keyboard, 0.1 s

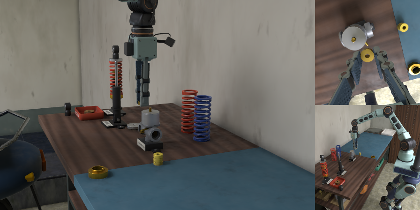R -42 275 1227, 0 100 0, 32 0 -95, 27. Base. Camera 441, 0 24 97, 100 -1 0

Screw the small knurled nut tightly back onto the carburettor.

> d6 f4 w9 q1 x27
